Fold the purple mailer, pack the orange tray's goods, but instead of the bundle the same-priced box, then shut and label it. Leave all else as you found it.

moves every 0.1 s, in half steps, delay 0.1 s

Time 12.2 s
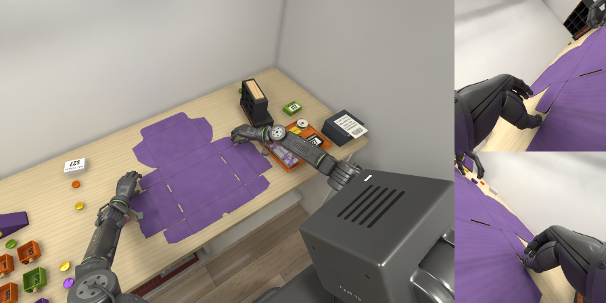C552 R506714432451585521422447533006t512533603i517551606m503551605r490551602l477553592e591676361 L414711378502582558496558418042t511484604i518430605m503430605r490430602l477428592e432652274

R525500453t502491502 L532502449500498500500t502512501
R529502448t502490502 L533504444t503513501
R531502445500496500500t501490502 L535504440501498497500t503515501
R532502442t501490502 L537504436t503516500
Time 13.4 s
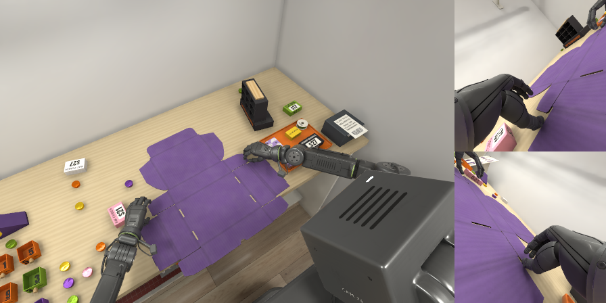C552 R518713408450584521422446531008t512530604i517551606m503551605r490551602l477553592e619671356 L428710350501582558498558418046t514489605i518430605m503430605r490430602l477428592e428662238

R515504450t502485503 L518508453
R513504456t502485503 L516508461
Rt502485503 L511510472t501518498
R504506481 L508510483t501517498
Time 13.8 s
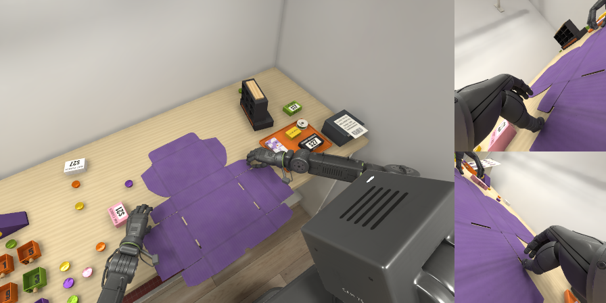C552 R521713401450584520422446531009t512529604i517551606m503551605r490551602l477553592e624670353 L430710344501582558498558418048t513490604i518430605m503430605r490430602l477428592e430664230

Rt503485503 Lt501516498
Lt501516498
Lt502515498
Rt504484502 Lt502513498
Rt505483502 Lt503512499
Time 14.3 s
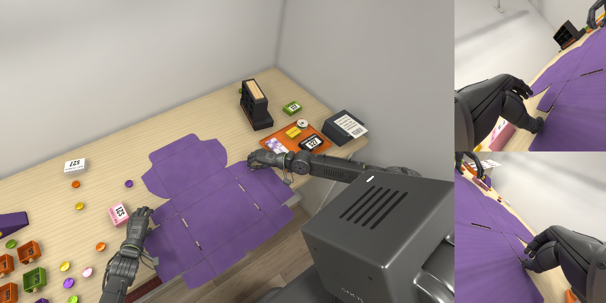C552 R521713400450584520422446531009t511529604i517551606m503551605r490551602l477553592e625671352 L431711343501582558498558418047t512490602i518430605m503430605r490430602l477428592e431664228

R504502502500498500500 L502498503t503512499
R509492511t505482502r500501500l500501500 L505488511t502514500i500501500m500501500r500501500l500501500
R512490519498494497500t505476501i500506500m500506500r500507500l500507500e503448534 L509484518498508501500t500502502i500507500m500507500r500507500l500507500
R511488521498488494500t503475500i500508500m500508500r500508500l500508500e496454531 L509486518493516504500t499493502i500511500m500511500r500511500l500511500
R510488520499482491500t500478499 L504492514490526506500t500489502i500505500m500505500r500505500l500505500
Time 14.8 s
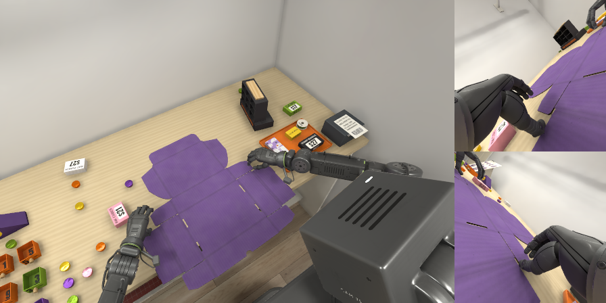C552 R522712401450584519421446530017t516523605i517552606m503552606r490553602l477555592e626667354 L431710344502582557497557418051t513496603i518432605m503432606r490432602l477430592e430664229

R505492516500474488500t497482499 L498494508485532507500t500491501i500505500m500505500r500505500l500504500
R499496510500464486500t495487499 L494498502482538509500t500492500
R495498508501456483500t495493500 L492500498479542511500t500495499i500506499m500505499
R490500506502446477500t494497500 L490502499474550512500t500499500i500501500m500501500e491390605
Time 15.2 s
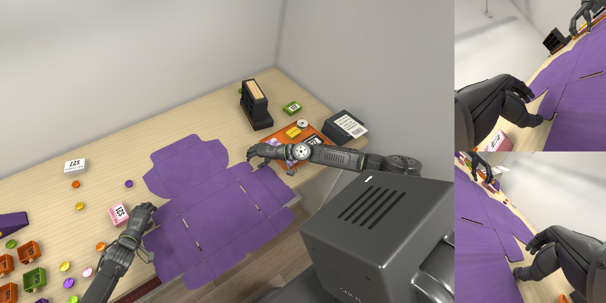C552 R523711404453587513415452521038t518508604i518559606m503559606r490559602l477561592e624664357 L432709346508585552482552417031t513484605i518440605m503440606r490440602l477438592e423647240

R487500509503438475500t494501500 L490504504471560514500t500498500i500501500m500501500e505412613
R484500508502430470500t494504500 L493504504467566516500t501485497i500506499m500503499e513436613
R482500509501426468500t496506500 L496506505464570518500t500498500i500499500m500499500
R484498505502432470500t499508500 L498506504466564517500
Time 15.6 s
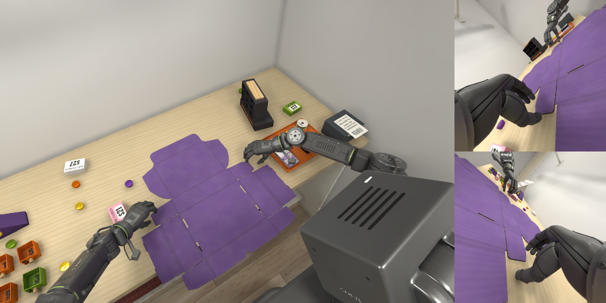C552 R521711405463593501407463492038t512508605i518559606m503559606r490559602l477561592e614666362 L431710347515592537455540420023t513478604i518444605m503443605r490441602l477439592e423633256

R487498501502440473500t501509500 L502506503471556514500
R486504497502458477500t502507500 L509510506476540511500
R483510492503474482500 L515516509483522511500
R482510490504488488500e460496504 L519516511488510508500e506536513
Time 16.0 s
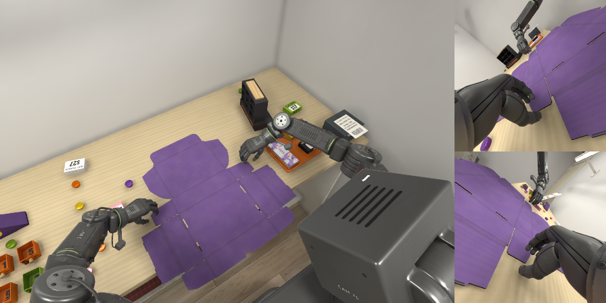C552 R519712406478597491411477460029t511518605i518559606m503559606r490559602l477561592e598664367 L431711347516597517429523434026t513479604i518442605m503441605r490441602l477439592e427629271

R484508489t501501500e474494504 L518512510
R484502489 L517506508
R485502488 L514504508e502518499
R489502490 L514504508e502516499
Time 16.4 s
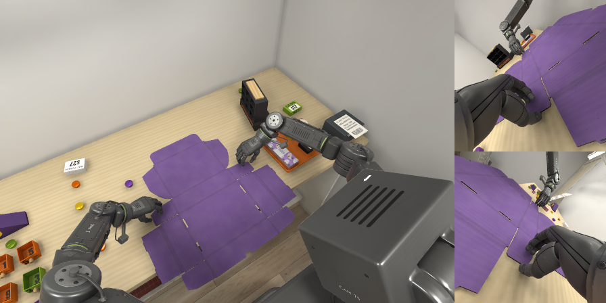C552 R516713404484598492412482455027t512519605i518559606m503559606r490559602l477561592e593662368 L433713348513598511425517436027t512480604i518441605m503441605r490441602l477439592e428632273

Le502512499
R498500497498500504500t501502500 L507502503503500498500
R499496498495500508500 L503498501507500493500
R502490499492500517500t501504500 L502492499514500484500t501496500e494534480
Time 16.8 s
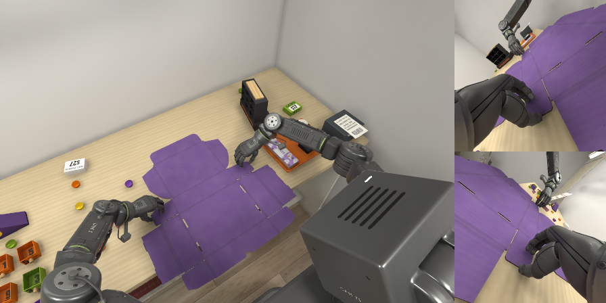C552 R515713403484598492412482455029t512518605i518559606m503559606r490559602l477561592e593662368 L435713349513599511425517436029t512483605i518441605m503441605r490441602l477439592e428633273

R503484501487502525500 L500486496521500477500
R507478500484500534500 L498480494526500469500
R507474500480500539500t500503499 L497476492529500467500t500497499
R507472500479500542500 L500472493530500465500t500496499
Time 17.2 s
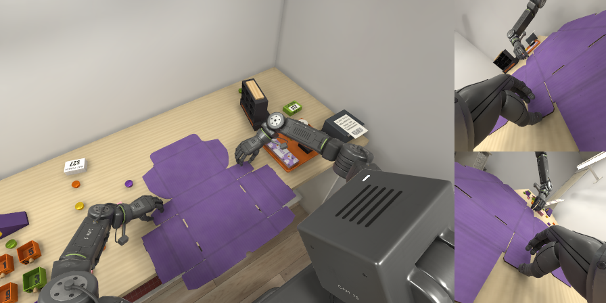C552 R515711404474596487415470457028t513519605i518559606m503559606r490559602l477561592e594664368 L435711350522596519428529438028t513482605i518441605m503441605r490441602l477439592e426638269

R506470498479500542500 L498470494531500463500
R501466497481500538500 L503466498529500467500t501494499
R496464493484500534500t501506499 L507464500527500471500
R488458489485500529500 L516458506521500477500t501492499
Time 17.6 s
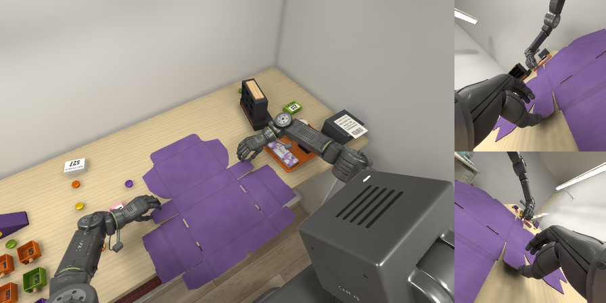C552 R515706404454586477424448461030t512516605i518559606m503559606r490559602l477561592e593668366 L434707349539586534435551444030t512483605i518441605m503441605r490441602l477439592e426645265

R481454481488500522500t502509499 L524454511516500480500
R474454478491500515500t502511499 L530454517512500485500t501490499
R472460478495500510500t503513499e500498500 L533458519t502488498
R474472481t504514498 L530470517t503486498
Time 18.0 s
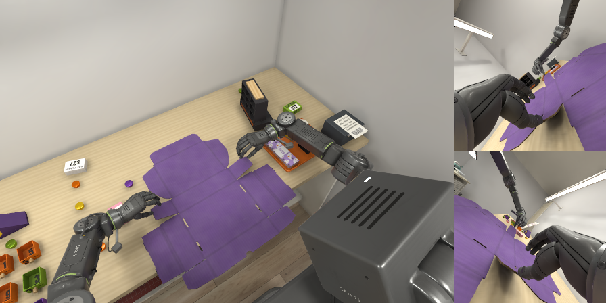C552 R513699402443578472431437465033t511513605i518559606m503559606r490559602l477561592e594669365 L436699350547578542441563449033t511487605i518441605m503441605r490441602l477439592e426646263

Rt504514498 Lt503485498
Rt504510498 L515500509502500496500t503489498
R494504494t504503500 Lt502496500
Rt503497501 Lt501502501
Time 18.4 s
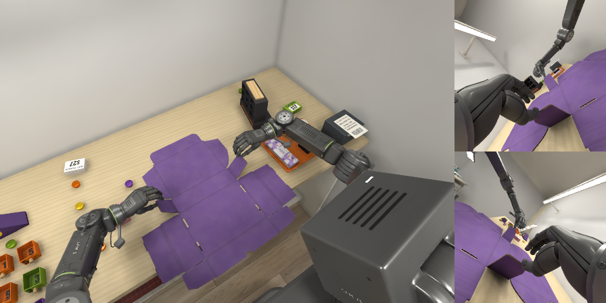C552 R510695400441576471433435465017t513530602i518559606m503559606r490559602l477561592e594668365 L439695352549576543442565450017t513470602i518441605m503441605r490441602l477439592e425644262

Rt502493502 Lt501507503
Rt502491503 L504504500t500510503
R503504498499500498500t502489503 L501504497498500501500t500512503
R512504504503500493500t502488503 L493504493496500505500t500514503
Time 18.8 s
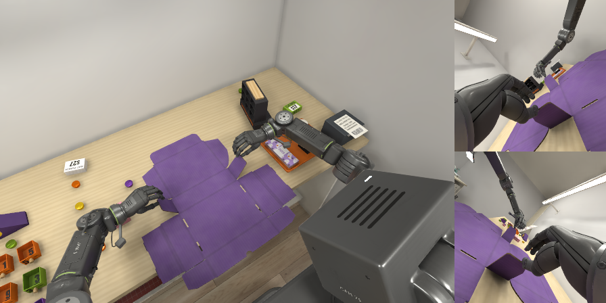C552 R510695400441575471433434466017t513530602i518559606m503559606r490559602l477561592e594668365 L440695353549575544443566451015t514468602i518441605m503441605r490441602l477439592e425644262

R521512510506500487500t502488503 L483512487490500511500t500514503
R528530518509500477500t503490502 L474530481483500518500t501512502
R533548522514500470500t502494501 L469548477478500526500t501507501
R531564518516500469500t499501500 L472564478477500527500t500500501
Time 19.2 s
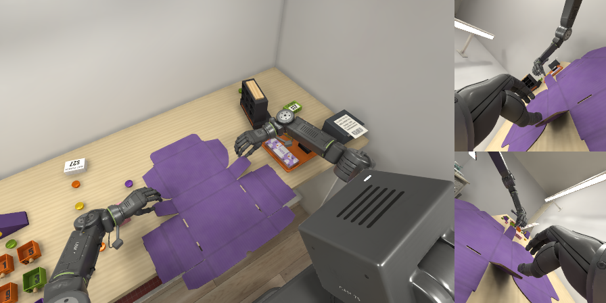C552 R512697402445579473429439464029t514517605i518559606m503559606r490559602l477561592e595667366 L437697351546579540440561448029t513483605i518441605m503441605r490441602l477439592e425643262

R520568509515500471500t498503499 L484568486480500525500t499496499
R493552493508500486500t498504499 L509552504490500514500t499495499
R472524478500500500500 L531524518500500500500
R463484471492500517500 L541484524512500485500
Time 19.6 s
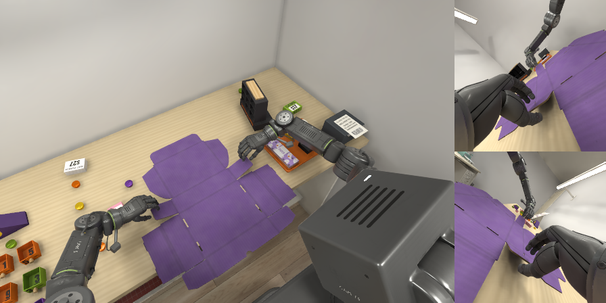C552 R516707404458588479421453460028t513518605i518559606m503559606r490559602l477561592e594666366 L434707349536588531433547442028t513482605i518441605m503441605r490441602l477439592e426643264

R462452470488500526500e497510495 L544454524519500478500
R452436462488500526500e498506497 L553434530519500478500
R439436453491500520500t500501500 L565438539515500486500
R421454443497500507500 L582454550504500495500t500499500
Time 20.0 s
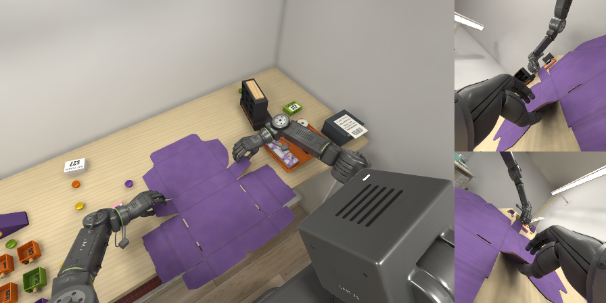C552 R509702400449582475427443463027t513519605i518559606m503559606r490559602l477561592e593668365 L440703353543582537438557446027t512481604i518441605m503441605r490441602l477439592e426645265

R414480439501500497500 L589480557498500504500
R414508439505500490500 L590508559494500509500
R421532443507500488500 L584532553492500510500
R434548452507500488500t500501500 L570548543492500510500t500499500
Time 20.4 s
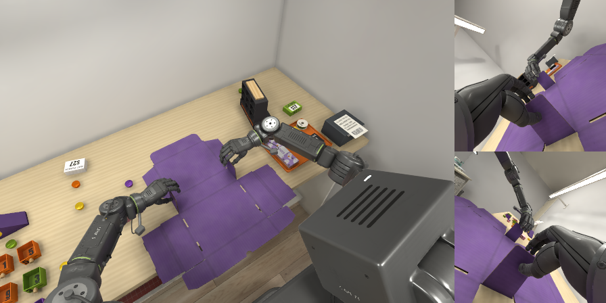C552 R497698391449582474427442463027t513519605i518559606m503559606r490559602l477561592e590669365 L453698362543582538438557447027t512481604i518441605m503441605r490441602l477439592e427643269

R449554464505500490500e457512492 L554554532492500510500e529516553
R468552475505500492500e465508494 L536552520494500509500
R480542484503500493500 L522542512
R492526491 L512526504t501499500
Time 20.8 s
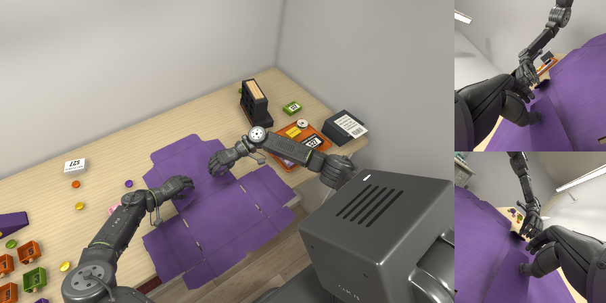C552 R487706385454585476424448461027t513520605i518559606m503559606r490559602l477561592e584671364 L462706368539585534435552444027t512480605i518441605m503441605r490441602l477439592e431645277

hold
R501504497
hold
hold
